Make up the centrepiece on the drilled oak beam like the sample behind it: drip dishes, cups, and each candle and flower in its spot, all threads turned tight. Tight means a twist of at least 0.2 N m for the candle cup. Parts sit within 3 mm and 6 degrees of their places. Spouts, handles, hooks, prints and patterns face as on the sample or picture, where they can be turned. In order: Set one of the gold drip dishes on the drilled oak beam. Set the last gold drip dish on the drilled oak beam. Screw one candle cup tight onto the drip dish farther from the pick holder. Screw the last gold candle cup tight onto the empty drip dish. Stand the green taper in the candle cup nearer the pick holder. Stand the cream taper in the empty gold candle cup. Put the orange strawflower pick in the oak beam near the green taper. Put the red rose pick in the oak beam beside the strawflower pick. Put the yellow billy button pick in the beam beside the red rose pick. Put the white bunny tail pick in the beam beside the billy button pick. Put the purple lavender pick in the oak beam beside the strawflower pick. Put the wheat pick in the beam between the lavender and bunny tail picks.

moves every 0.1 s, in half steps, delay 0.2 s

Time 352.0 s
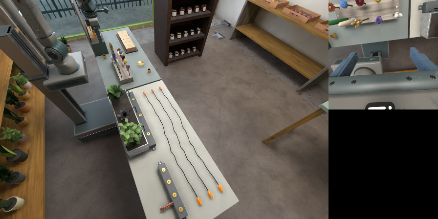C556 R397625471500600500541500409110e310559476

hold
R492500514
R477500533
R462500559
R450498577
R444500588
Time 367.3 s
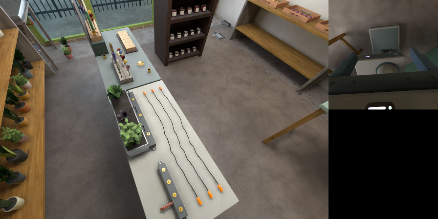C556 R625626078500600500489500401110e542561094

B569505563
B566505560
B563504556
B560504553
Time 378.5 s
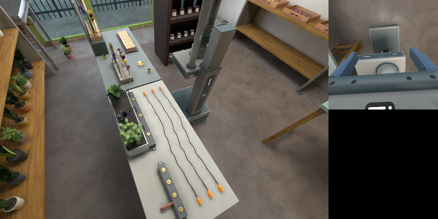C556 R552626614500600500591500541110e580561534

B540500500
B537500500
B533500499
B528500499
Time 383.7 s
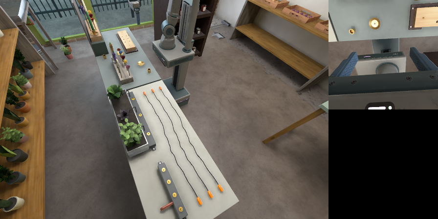C556 R447626538500600500452500588110e527561573

hold
hold
R500528496 B500500500
R501558491500500500478
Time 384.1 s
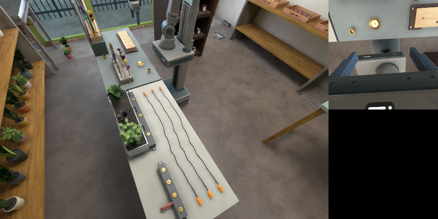C556 R447626538500600500453500588110e527561574

R502590485
R503606483
R504614482
R503614480
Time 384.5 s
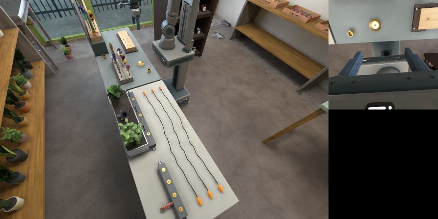C556 R447642536500600500453500588088e523560573

R502614482
R502616482
R503614480
R503614480
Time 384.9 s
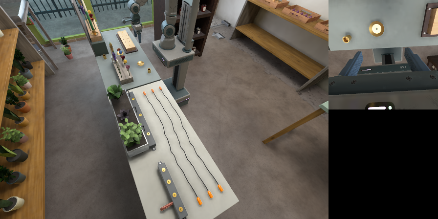C556 R447669531500600500453500588088e511560570

R503614480
R503614480
R503608480
R502596485
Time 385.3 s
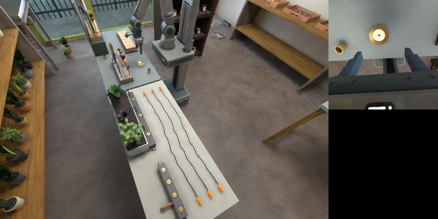C556 R448693527500600500453500588088e489563564

R502572489
R501546494
R500522496
hold
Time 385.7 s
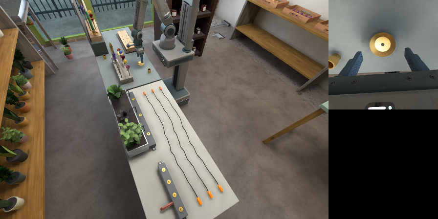C556 R448706525500600500453500588088e475569555

hold
hold
hold
R499514502500500500497
R499528502500500500496
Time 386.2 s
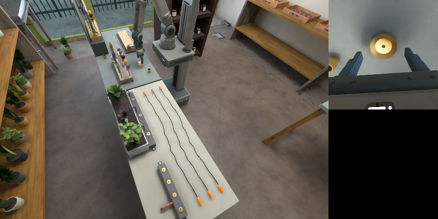C556 R448707525500600500453500588088e474569554

R499538502501498498497
R500536500
R500530500500500500497
R500522500
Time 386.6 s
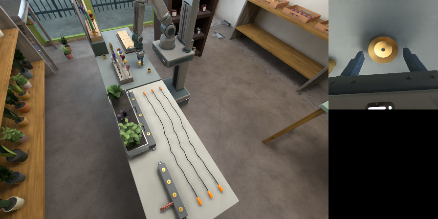C556 R448714525500600500452500588079e469573550

hold
hold
R500500500
R500500500500500500497
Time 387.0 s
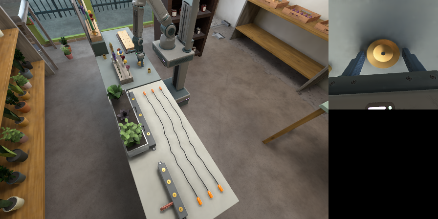C556 R448716525500600500453500588079e467575548

hold
R500500500500500500497
hold
R500500500500500500497
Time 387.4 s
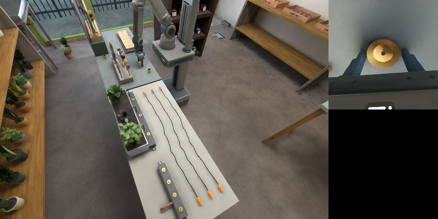C556 R448716525500600500453500588073e467575547

hold
R500500500500500500497
hold
R500500500500500500497
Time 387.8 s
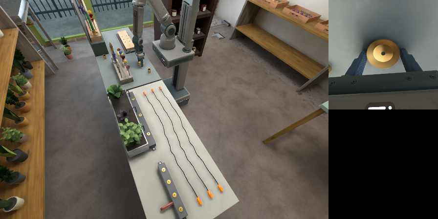C556 R448716525500600500453500588067e467575547

hold
R500500500500500500497
hold
hold
R500500500500500500496
R500500500500500500508
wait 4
R499484502
R496468507
R485460528
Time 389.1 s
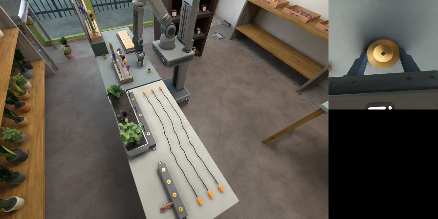C556 R448716525500600500453500588065e467574548

R472464553
R457466574
R449468588
R444470595
